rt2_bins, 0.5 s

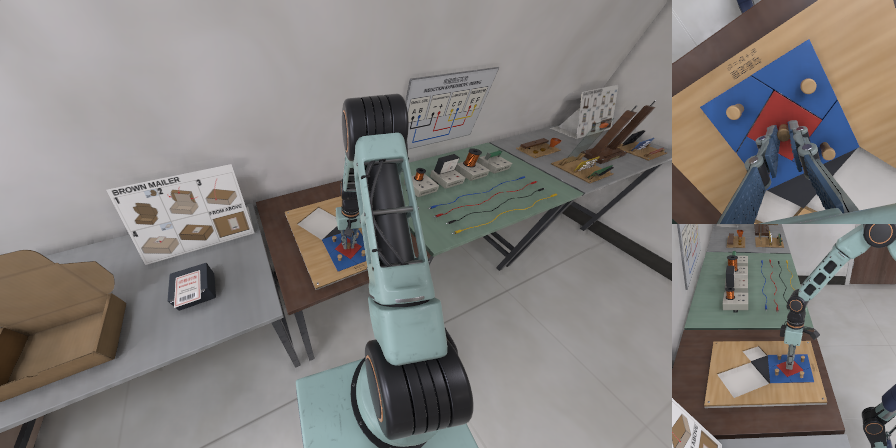R 540 -88 36, 3 -1 -100, 12 99 -1, 16. Base. Camera -3 114 751, 67 -18 -72, -26 -96 0

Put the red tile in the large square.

0 128 128 127 128 128 128 198 128 128 128
